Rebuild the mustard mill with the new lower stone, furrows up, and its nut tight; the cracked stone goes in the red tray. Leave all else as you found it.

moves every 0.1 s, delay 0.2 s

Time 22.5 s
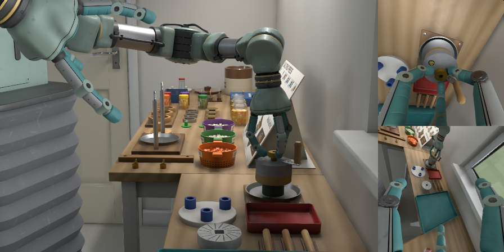C513 R472523429561552560573492432142t500418647i571541647m429541647e394545374 L548586546510599493585495552033t500525646i521487647m479488647e494528603

L499498500508575494500
L498499500508575495500
L499499500508575495500
L499499500508575495500
L499498500508576495500
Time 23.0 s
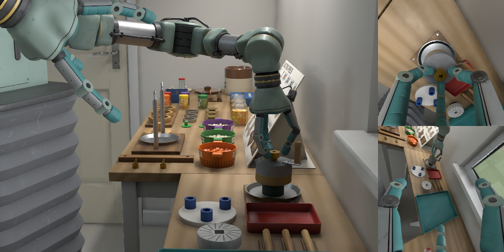C513 R472523429561552560573492432142t500418647i571541647m429541647e394545374 L548586546511599493588488455033t500525646i521487647m479488647e495524603

L499498500508576495500
L499498500508576495500
L499499500508575495500
L499498500508575495500
L498498500508575495500
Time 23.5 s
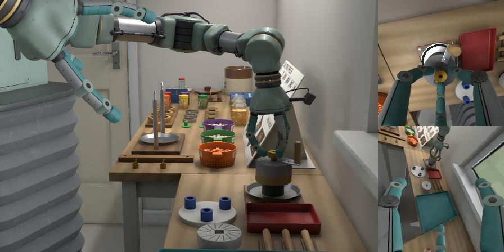C513 R472523429561552560573492432142t500418647i571541647m429541647e394545374 L548586546510599493508493401033t500525646i521487647m479488647e495521603

L498498500508576495500
L498499500508576495500
L499499500507576495500
L499498500507575495500
L499498500507573495500
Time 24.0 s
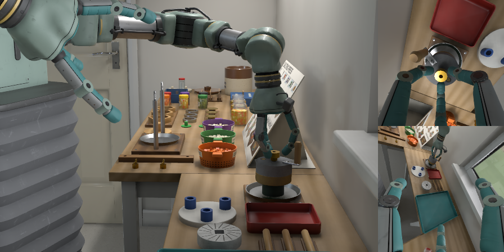C513 R472523429561552560573492432142t500418647i571541647m429541647e394545374 L548586546510599494426503433033t500525646i521487647m479488647e496518603

L499498500507561499500i501500500
L500498500507545502500t500497500i497502500m503502500
L500499499506526503500t500496500i496503500m504503500
hold
L499500500502505501500t500496500i496503500m504502500
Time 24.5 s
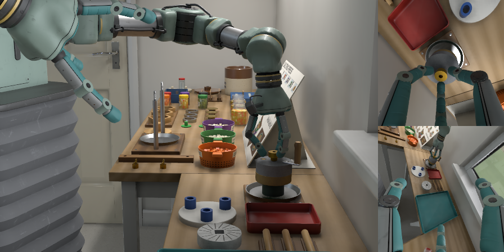C513 R472522429561552560573492432142t500418647i571541647m429541647e394545374 L548586546508599494402509516032t500524646i521488646m479488647e496516602

L498499500t500501500i496502500m504502500
Li496502500m501500500
Lt500496498i495503497m505503497
Lt500491497i490506494m511506494
Lt500491497i489506494m512507494
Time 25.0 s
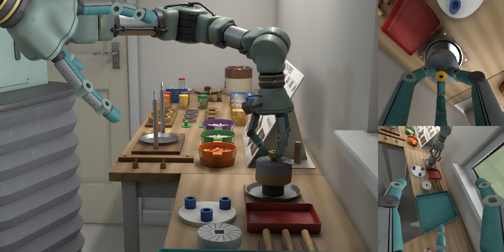C513 R472522429561551560573492432142t500418647i571541647m429541647e394545374 L548586546506600497404507527025t500522646i517490647m482490647e498515600

L499498500499487500500i490506495m511506495
L499498500497465501500
L499498500496443502500
L498498500496430503500i490505495m510506495
L498498500496425503500
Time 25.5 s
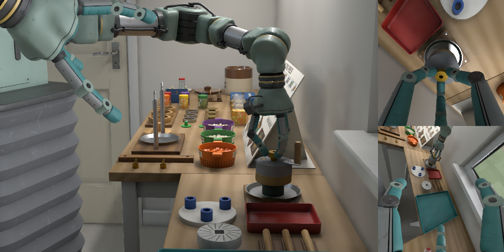C513 R472523429561552560573492432142t500418647i571541647m429541647e394545374 L548586546506600496402506517022t500519646i516491646m484490646e498515600

L498498500496423503500
L498498500496422502500
L498498500495422502500
L498498500495422502500t500492497i488506494m511507495
L499498499495422503500t500493497i489505495m509507496
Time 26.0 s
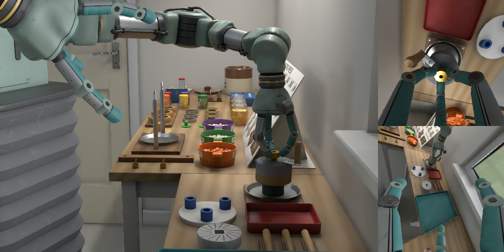C513 R473523429561552560573492432142t500418647i571541647m429541647e394545374 L548586546505600496430501428022t500519646i516491646m484490646e497518600

L499498499495422503500t500492497i487505494m510507495
L499498499495422503500t500493497i489504495m509506496
L499498499496422503500t500492496i488505494m510507495
L499498499496422503500t500491496i487506494m511508494
L499498499496422503500t500490496m512508494
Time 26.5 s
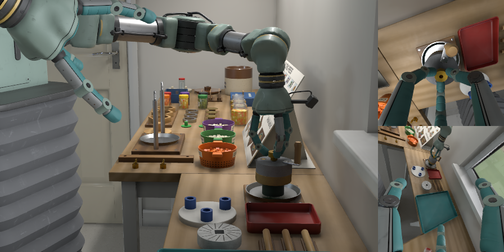C513 R472522429561552560573492432142t500418647i571541647m429541647e394545374 L548586546506600496536494407022t500519646i516491646m484490646e497522600

L499498499496421502500t500489495i485507492m513509493
L499498500495421502500
L499498500495422502500
L499498500495422502500i486507493
L499498499496422503500
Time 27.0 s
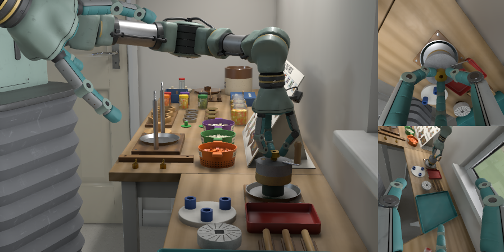C513 R472522429561552560573492432142t500418647i571541647m429541647e394545374 L548586546506600496599494485021t500519646i516491646m484491646e496526600

L499498499496422503500
L499498499496422503500
L499498499495422502500m514508493
L499498500495422502500
L499498500495422502500
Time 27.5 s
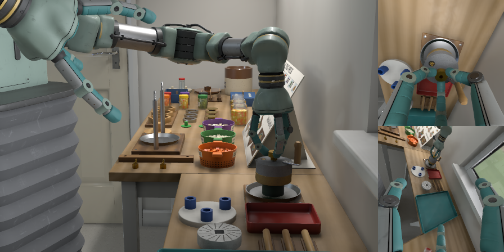C513 R472523429561552560573492432142t500418647i571541647m429541647e394545374 L548586546505600497571499570021t500519646i515491646m484491646e496530599

L499498500495422503500
L499498500495422503500
L499498500496422503500
L499498500496422503500
L499498500496422503500m515508492
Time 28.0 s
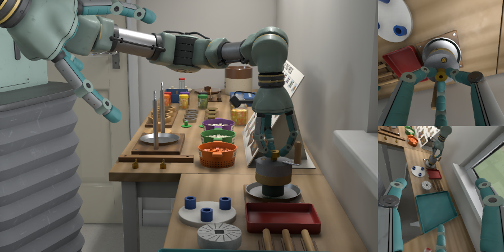C513 R472523429561552560573492432142t500418647i571541647m429541647e394545374 L548586546506600496475505597021t500519646i515491646m484490646e495535599

L499498500496434502500
L499498500497456501500t500491496i487506494m513507493
Lt500493497i490505496m511506495
Lm511506494
L499499500500498500500i489505495
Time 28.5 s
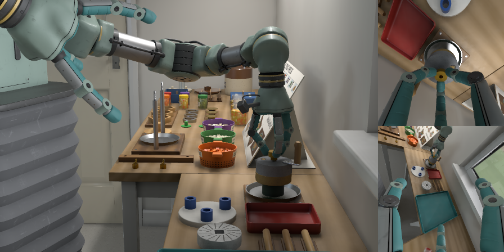C513 R472523429561552560573492432142t500418647i571541647m429541647e394545374 L548586546505600496407506537021t500518646i516490646m484490646e495540597

hold
Lt500494497i491504496m508505496
L499498500499502498500t500498499i497501499m503502499
L498497500498507495500t500501500i501500500m499500500
L498497500499526494500t500502500i502499500m498499500
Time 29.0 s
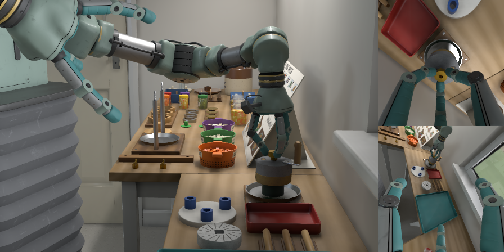C513 R472523429561552560573492432142t500418647i571541647m429541647e394545374 L548586546506600496405506530022t500519646i516490647m484490646e495540597

L498498500502546494500t500503500i503498500m498498500
L499498500505563495500t500503500i503498500m498498500
L499498500507572495500
L499499500507574495500i503499500m498499500
L498499500507575495500t500501501m498499500
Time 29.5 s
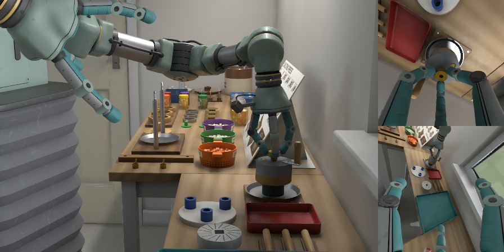C513 R472522429561552560573492432142t500418647i571541647m429541647e394545374 L548586546510599494430511570029t500523646i519488647m481488647e494538600

L498499500507575495500m498500500
L498498501508576495500t500501501
L499498501508576495500t500501500
L499498500508576495500
L499498500507575495500
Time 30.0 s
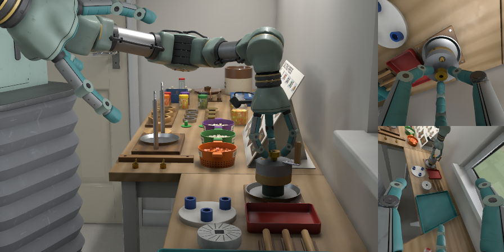C513 R472522429561552560573492432142t500418647i571541647m429541647e394545374 L548586546510599494522504597033t500524647i522488647m479488647e494532602

L499498500507575495500
L499498500507575495500
L499498500508576495500
L499499500508576495500
L498499500508576495500
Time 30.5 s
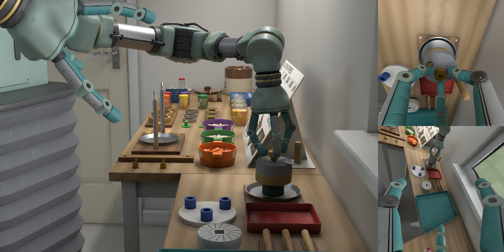C513 R472523429561552560573492432142t500418647i571541647m429541647e394545374 L548586546510599493590494543034t500525647i522488647m479488647e494528602

L498499500507575495500
L498498500507575495500
L499498500507575495500
L499498500508576495500
L499498500508576495500
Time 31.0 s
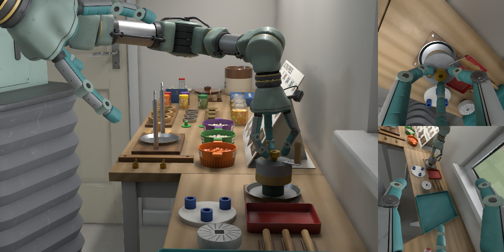C513 R472523429561552560573492432142t500418647i571541647m429541647e394545374 L548586546510599494583488446034t500525647i522488647m479488647e495524603

L499499500508576495500
L499498500507575495500
L499498500507575495500
L498498500507575495500
L498498500507576495500
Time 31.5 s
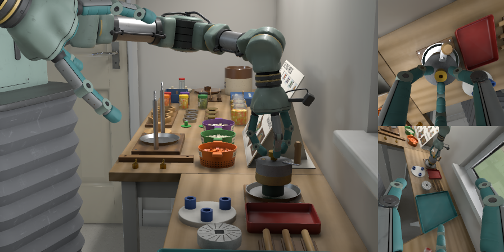C513 R472523429561552560573492432142t500418647i571541647m429541647e394545374 L548586546510599494498494400034t500525647i522488647m479488647e495521603

L498499500508576495500
L499498500508576495500
L499499500508576495500
L499498500507573496500
L500499500507561499500
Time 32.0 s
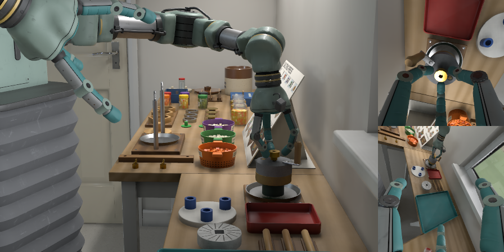C513 R472523429561552560573492432142t500418647i571541647m429541647e394545374 L548586546510599494410506458034t500525647i522488647m479488647e496517603

L500498499506545503500t500496500i496502500m504502500
L499499499505526504500t500495500i495503500m505503500
L499499499503513503500t500495500
Lt500495500i495503500m505503500
L499499500t500499500i495503500m501500500
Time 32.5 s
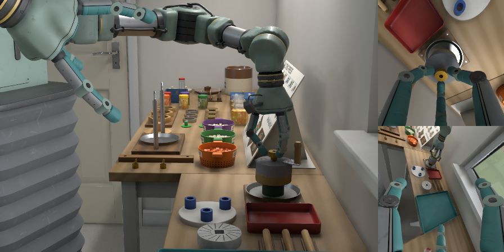C513 R472522429561552560573492432142t500418647i571541647m429541647e394545374 L548586546506600495403507523028t500522647i519489647m481489647e497515600

Li499501499m502501499
Lt500495497i494504496m508505496
Lt500490496i489506494m512507494
Lm512507494
L499498500500487500500
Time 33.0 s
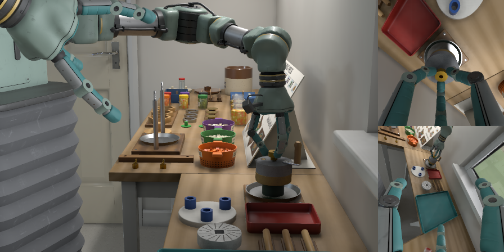C513 R472522429561551560573492432142t500418647i571541647m429541647e394545374 L548586546505600496404505527023t500520647i517491647m483490647e498515600

L499498500499465501500
L499498500497444501500
L499498500496430502500
L498498500496424502500
L499498500496422502500
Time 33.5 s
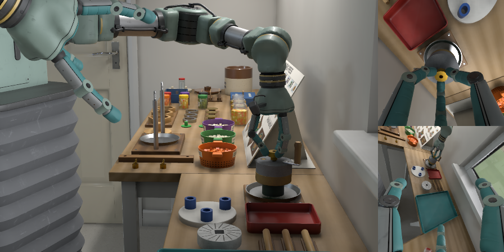C513 R472523429561552560573492432142t500418647i571541647m429541647e394545374 L548586546505600497400505501022t500519647i516491646m484490647e498516599

L498498500496422502500t500491496i488506494m511508494
L499498500496422502500t500490495i487507493m512509493
L498498500496422503500t500491496i488506494m511508494
L498498500496422503500m510507495
L498498499496422503500i489505495
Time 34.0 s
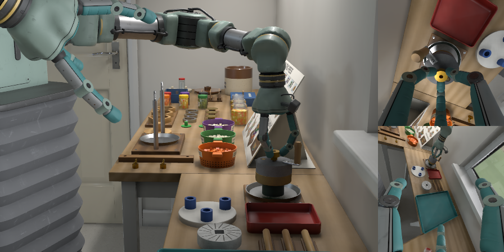C513 R472523429561552560573492432142t500418647i571541647m429541647e394545374 L548586546505600497446500416021t500519646i516491646m484490646e497519600

L498498499496422502500t500490496i487506494m511508495
L499498499496422502500t500489495i486507493m513509494
L499498499496422502500t500491496i489505495m510507495
L499498499496422502500t500490496i487506494m511508494
L499498499496421502500t500489495i486507493m513509493
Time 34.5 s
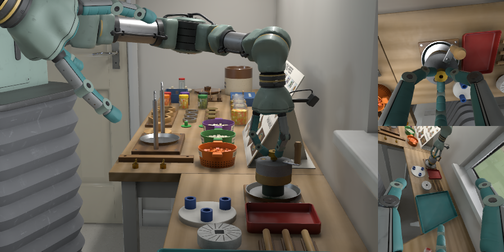C513 R472522429561552560573492432142t500418647i571541647m429541647e394545374 L548586546505600497546495411021t500519647i516491646m484491646e497522600

L499498499496421502500t500488494i485508492m514510492
L499498499496422502500
L499498499496422502500
L499498499496422502500
L499498499496422502500
